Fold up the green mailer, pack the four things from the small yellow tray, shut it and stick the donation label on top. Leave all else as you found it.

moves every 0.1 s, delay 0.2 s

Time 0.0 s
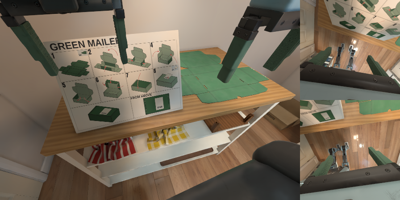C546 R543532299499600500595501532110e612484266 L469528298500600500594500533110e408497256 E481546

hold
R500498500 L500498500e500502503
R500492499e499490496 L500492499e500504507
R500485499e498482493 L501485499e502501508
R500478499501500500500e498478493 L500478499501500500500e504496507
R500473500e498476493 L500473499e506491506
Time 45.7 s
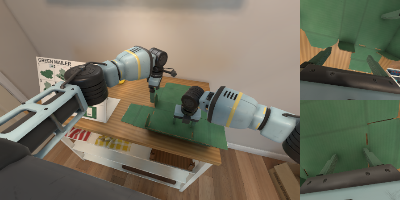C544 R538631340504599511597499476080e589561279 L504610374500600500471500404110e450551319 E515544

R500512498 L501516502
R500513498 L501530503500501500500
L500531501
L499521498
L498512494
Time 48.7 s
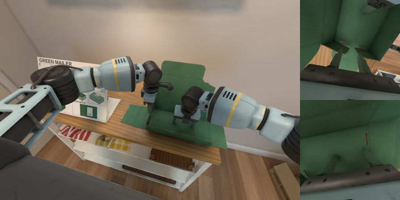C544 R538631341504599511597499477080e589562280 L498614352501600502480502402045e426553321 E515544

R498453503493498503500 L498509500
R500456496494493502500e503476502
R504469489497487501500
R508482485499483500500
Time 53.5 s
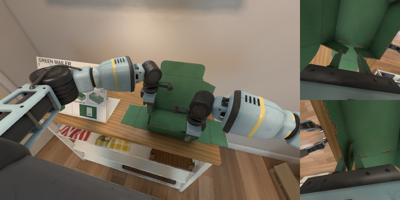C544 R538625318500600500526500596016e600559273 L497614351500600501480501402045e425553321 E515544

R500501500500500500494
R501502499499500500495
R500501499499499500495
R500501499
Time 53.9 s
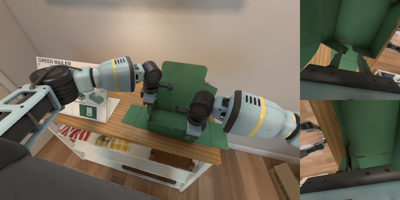C544 R538625319500600501527499596009e600559273 L497614351500600501480501402045e425553320 E515544

hold
R500501499498499500510
hold
hold
R500501501500499500497
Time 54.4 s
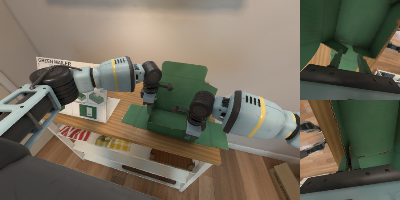C544 R538625318500600500527500596019e600559273 L497614351500600501480501402046e425553320 E515544

hold
hold
hold
hold
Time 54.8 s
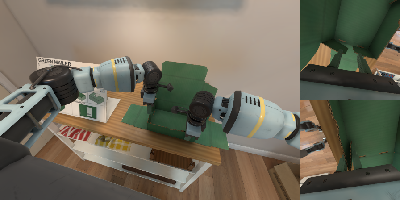C544 R538625318500600500526500596016e600559273 L497614351500600501480501402045e425553320 E515544

hold
R500501502499500500503
hold
R500501502
R501501502500500500497
hold
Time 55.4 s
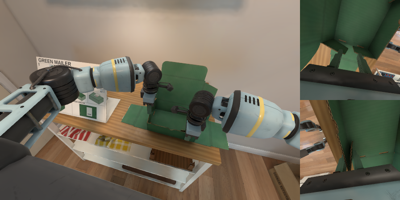C544 R538625319500600499527500596019e600559273 L497614351500600501480501402046e425553320 E515544

R500501501500500500491
R500501501
R500501500500500500508
hold
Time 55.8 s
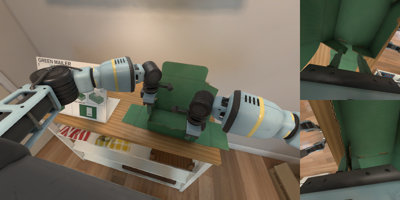C544 R538625319500600500527500596010e600559273 L497614351500600501480501402046e425553320 E515544

hold
hold
R500486501499500500503 L499507500
R500471501 L499508499
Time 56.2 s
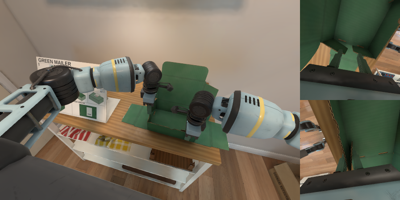C544 R538625319500600500527500596018e600559273 L497614351500600501480501402046e425553320 E515544

R500463501e504479500
R503464501501500501500e506479498 L499508499
R514477509504504506500e517490489
R527493516507508510500
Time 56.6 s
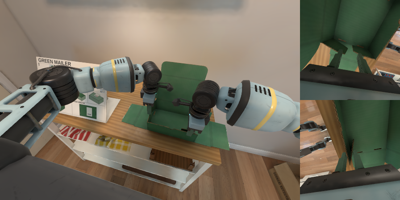C544 R539610319500600501527499596021e602551273 L497615351500600501480501402045e425553320 E515544

R534499519509510512500
R534498520509510512500
R532500520509510513500
R531501521509510513492
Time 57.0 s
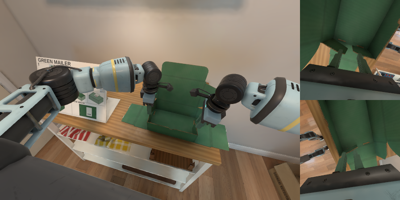C544 R551608326484598514540494591021e614553262 L497614350500600501480501402045e425553320 E515544

R529503523508509514500
R527504525507507515487
R526506527507507516500
R524507529507507516495e503513491
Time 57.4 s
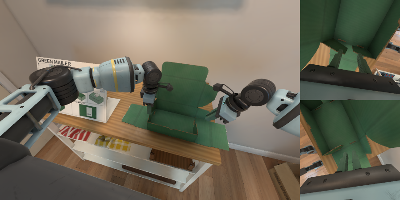C544 R564609336466590528553494584004e621559253 L497614350500600501480501402045e425553320 E515544

R522510533507506515500
R518513536506505513500
R506525530504503508500
R495532517502502503500
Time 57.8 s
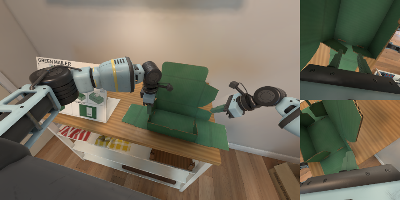C544 R573613350450577540561499579000e619566253 L497614351500600501481501402045e425553320 E515544

R488523494501504502500
R485508474499507503500e517500476
R481501468497511503500
R476501472496512503500
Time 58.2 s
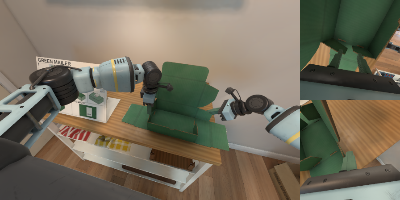C544 R570621349449573544567501575000e619571250 L497614350500600501480501402045e425553320 E515544

R474499481496510503500
R476498489496508502500
R479497497497507501500
R481497502498506501500
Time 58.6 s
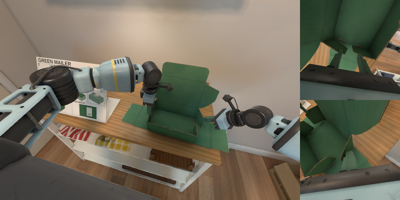C544 R560621340454574549578508562000e623569246 L497614351500600500480500402045e425553320 E515544

R481497506498506502500
R481499510498507503500
R482501515498507503500
R485503519498507503500e486502518
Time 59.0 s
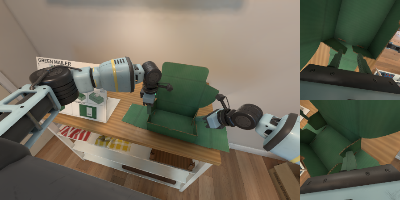C544 R551620342457574551584511554000e619570250 L497614351500600501480501402045e425553320 E515544

R488502522497506504500
R491501523497505504500
R495500516
R499498505499501501500
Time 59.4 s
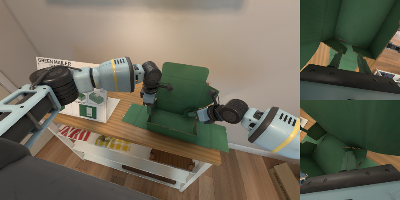C544 R546621350458574552587518545000e613571258 L497614351500600501480501402045e425553320 E515544

R502489492497503501500
R504479484494506500500 L500508499
R506478484492507500500
R508482488492506500500
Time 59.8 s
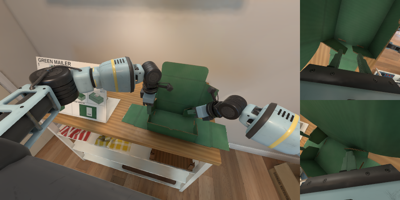C544 R546615348460576551589521540000e614569258 L497614351500600501481501402045e425553320 E515544

R509484491492506500500
R510485491492507500500
R515492490489508499500
R521499489486510497523
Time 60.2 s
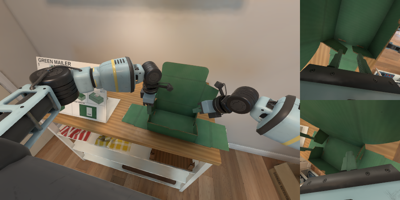C544 R550608343465582545593525527000e617563257 L497614351500600501481501402045e425553320 E515544

R524502489485511496500e502487501
R524502489485511496540
R524501489485511496532
R523502488485511496540
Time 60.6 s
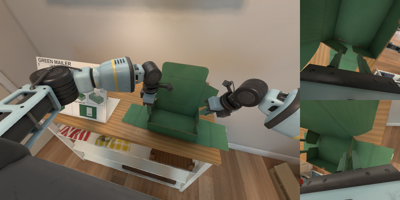C544 R560607338476592532597524507028e618559257 L497615351500600501481501402045e425553320 E515544

R523502488486511496500
R524502488486511496534
R524507487486511496500
R523514487487510495500
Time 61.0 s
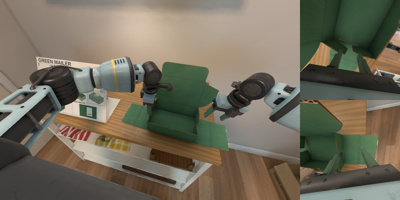C544 R570608332485598514597517485082e618556257 L497615351500600501481501402045e425553320 E515544

R520528490491506495500e499504501
R514540492495502495500
R508541495
R503535499500500498500
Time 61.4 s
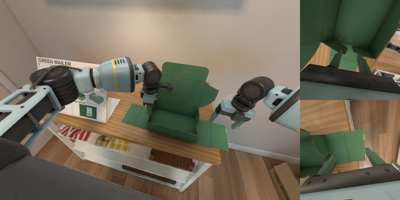C544 R579619327493600502596507474091e618558257 L497614351500600501481501402045e425553320 E515544

R500528501500500499500
R499521501
R500511501
hold
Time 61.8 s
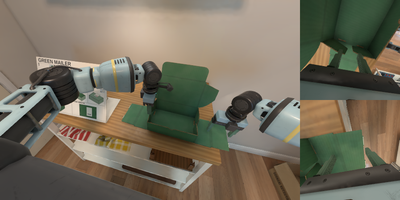C544 R580632327495600501596505474091e616564257 L497614351500600501481501402045e425553320 E515544

hold
R497501502 L499511499
R495500503 L499513499
R495500503
R495500503
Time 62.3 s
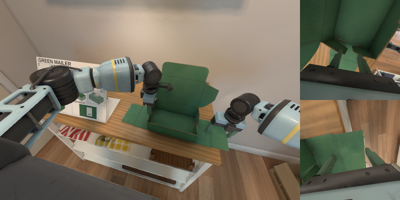C544 R579632327495600501596505474091e615564258 L497615351500600501481501402045e425553320 E515544

R495500503
hold
R495498503
R495496503
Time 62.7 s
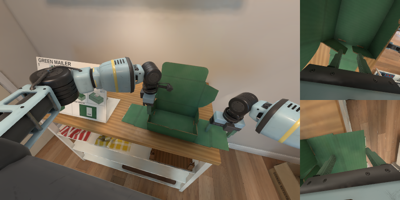C544 R579632327496600501596504473092e615564259 L497615351500600501481501402045e425553321 E515544

R495491503
R494487503
R492482504
R490478505e500488504
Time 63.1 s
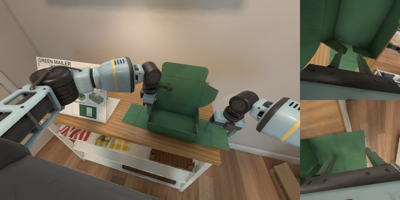C544 R578629327496600501596504473092e615563259 L497615351500600501481501402045e425553320 E515544

R486475506e498486506
R483474507
R479474508
R477476508
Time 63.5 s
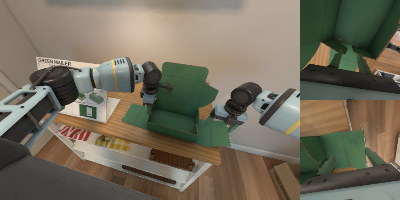C544 R574618329496600501596504473091e614558261 L497615351500600501481501402045e425553321 E515544

R478481508
R481484507
R482486507
R486486505500500501475
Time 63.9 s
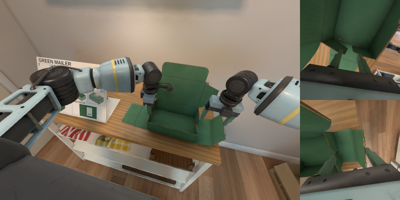C544 R566610331496600501596505473091e611555266 L497615351500600501481501402045e425553320 E515544

R501489498
R518492491500501501500
R527494487501501502500e521495480 L500512499
R529495487501501502474
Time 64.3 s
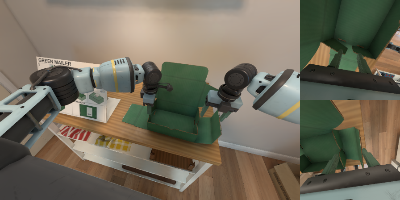C544 R566604330495600501596505473066e612553264 L497615351500600501481501402045e425553320 E515544

R531500488500501502500
R533506490500501502462
R532514492500500501500
R529521493500500500474
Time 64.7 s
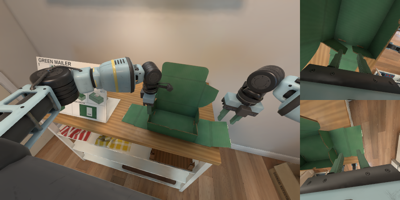C544 R580604324491600503595509471026e621552254 L497615351501600501481501402045e425553320 E515544

R526529494
R524536494e507510486
R519539495499500499500
R513539497499500498500
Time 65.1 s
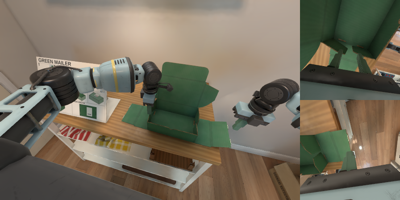C544 R591616321491600503595509471000e625557248 L497615351501600501481501402045e425553320 E515544

R504536500499500498500
R496528503500500498500
R489516505
R485505505501500502500
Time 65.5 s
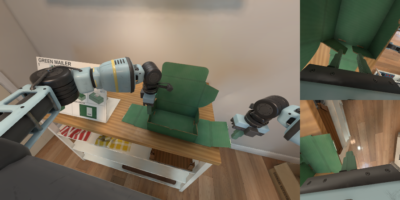C544 R593631320494600502596506472000e623563248 L497615351500600501481501402045e425553320 E515544

R487495505502500508500
R490489504503500513500
R490483504505500516500
R490478505506500517522e508496487
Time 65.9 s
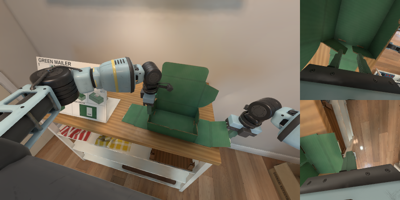C544 R588630322483598505594517472000e623564247 L497615351500600501481501402045e425553320 E515544

R491476505505500517500
R490476505505500517536
R486481505505500517500
R482487507505500516532
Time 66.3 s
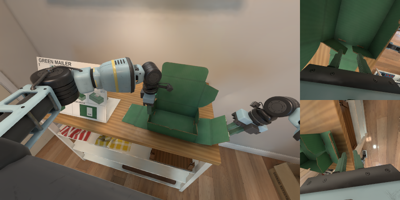C544 R583620323459590512586543474036e626563242 L497615351500600501481501402045e425554321 E515544

R478496508504500514500
R475504509504500513500
R475512509504500513500
R478518508504500513500
